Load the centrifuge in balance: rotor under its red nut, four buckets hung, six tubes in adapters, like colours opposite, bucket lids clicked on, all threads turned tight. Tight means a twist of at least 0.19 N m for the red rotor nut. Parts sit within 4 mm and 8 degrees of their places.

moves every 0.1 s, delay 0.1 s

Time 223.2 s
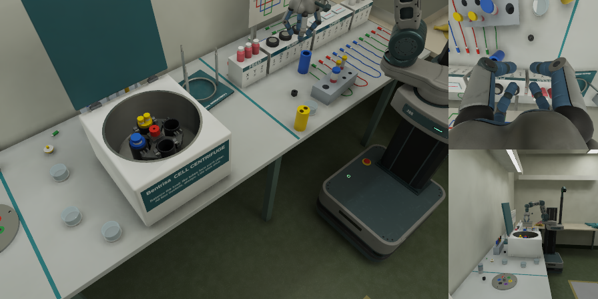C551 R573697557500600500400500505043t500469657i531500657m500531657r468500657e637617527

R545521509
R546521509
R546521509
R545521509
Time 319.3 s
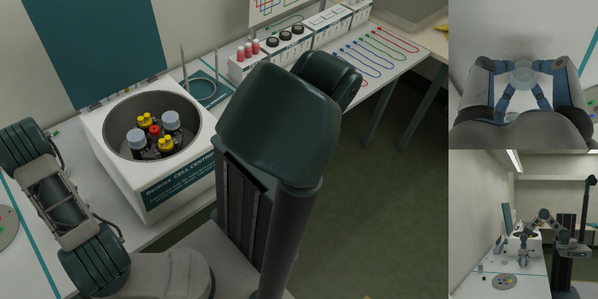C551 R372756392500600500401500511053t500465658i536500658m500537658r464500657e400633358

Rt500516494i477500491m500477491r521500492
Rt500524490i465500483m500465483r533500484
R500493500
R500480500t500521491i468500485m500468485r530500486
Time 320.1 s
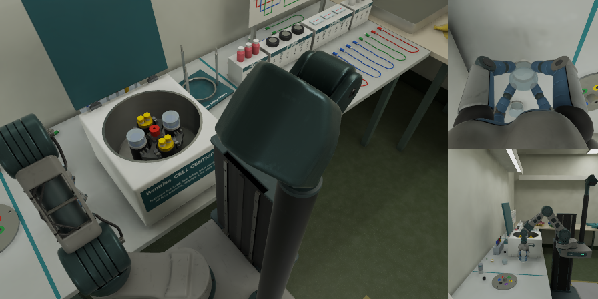C551 R375742395500600500401500511050t500466657i534500657m500535657r466500657e406627354

R518453521
R518453521
R519454522
R519454522
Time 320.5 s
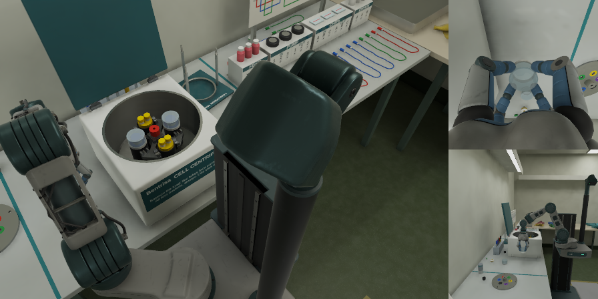C551 R382722403500600500401500511049t500466657i534500657m500535657r466500657e415620351

R519454523
R520454523
R522458525
R524464528
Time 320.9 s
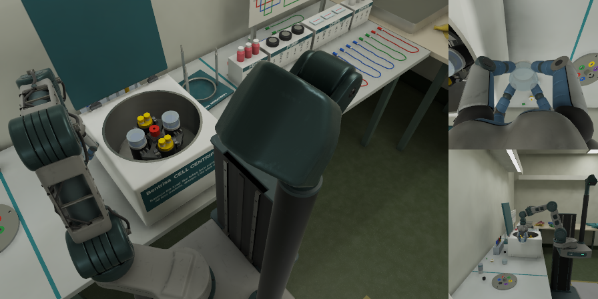C551 R391702413500600500401500511049t500466657i534500657m500535657r466500657e422617350

R526472531
R529480535
R533488538
R535495540
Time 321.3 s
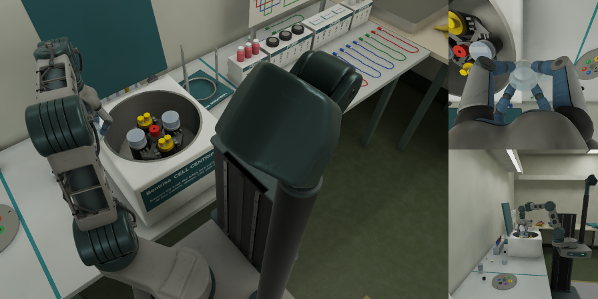C551 R403691426500600500401500511049t500466657i534500657m500535657r466500657e426617357

R536501540
R536504540
R536506541
R535508541
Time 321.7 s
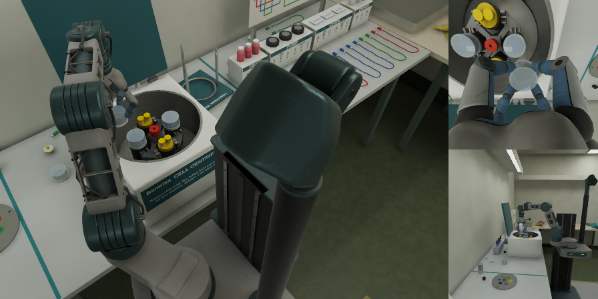C551 R420692446500600500401500511049t500466657i534500657m500535657r466500657e432621375

R531511535
R524513527501499500500
R514515516
R506518507
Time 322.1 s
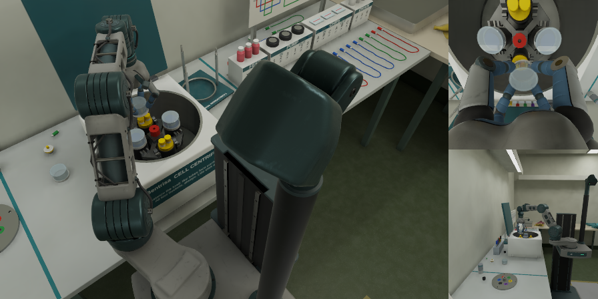C551 R430696457500600500401500510049t500466657i534500657m500535657r466500657e437625385

R502516501
R500508500
hold
hold
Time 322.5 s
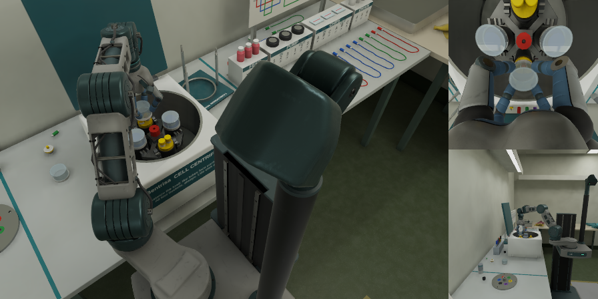C551 R431702458500600500401500510049t500466657i534500657m500535657r466500657e437626387

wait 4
R500501499t500520492m501468485r530500486
R501502499
R502504500
R502505500
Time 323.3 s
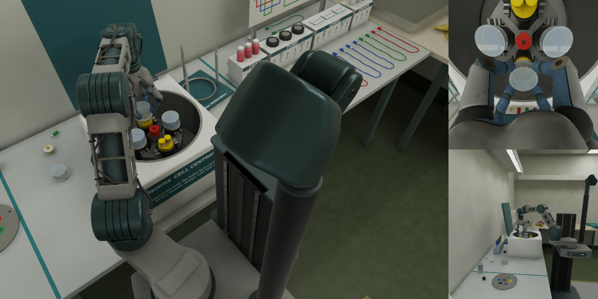C551 R431702458500600500401500510049t500466657i534500657m500535657r466500657e437626387

R501505500
R500505500
R500506500
R500506500
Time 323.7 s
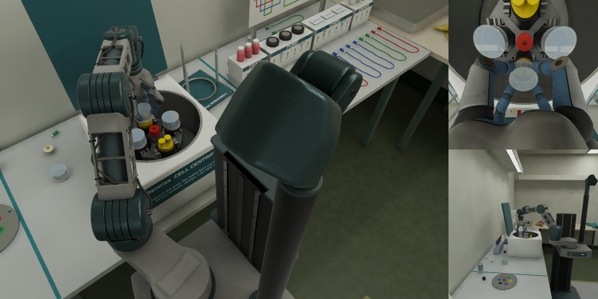C551 R431704458500600500401500510049t500466657i534500657m500535657r466500657e437626387

R500505499
R500505499
R500505500
R500505500
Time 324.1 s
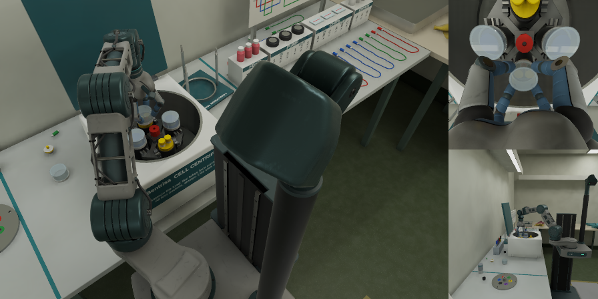C551 R431707458500600500401500510049t500466657i534500657m500535657r466500657e437627388

R500505500
R500505500t500519493m501469485
R500505500m501469485
R500505500m501469485
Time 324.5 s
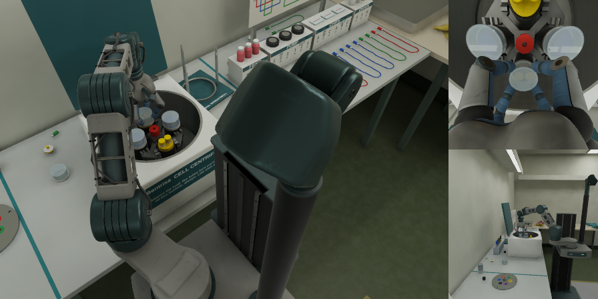C551 R431709458500600500400500510050t500466657i534500657m500535657r466500657e437627388

R500506500m501469485r529501486
R500505500m501469485
R500505500m501469485
R500506500m501469485
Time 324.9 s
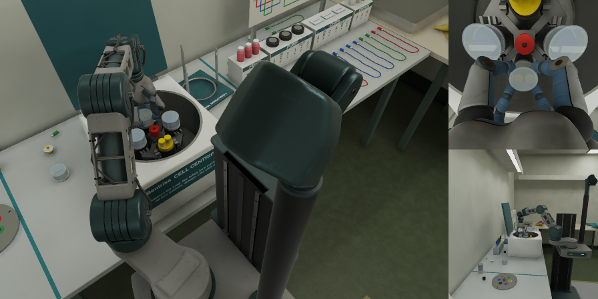C551 R431711458500600501401500510049t500466657i534500657m500535657r466500657e437628388

R500508500m501469485
R501510499m501469485
R501511499m501469485r530501486
Rt500521491
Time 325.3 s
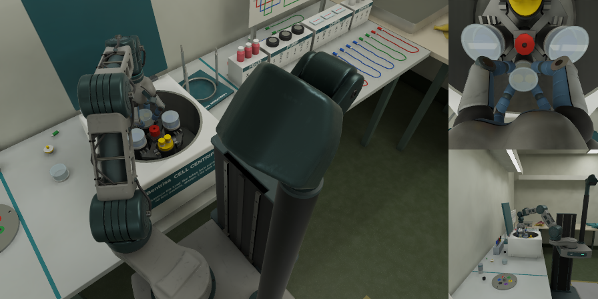C551 R431711458500600501400500510049t500466657i534500657m500535657r466500657e437628388

R500500501500500500500
R501500500499500500500t500522490i468500484m500467484r531500485
hold
hold
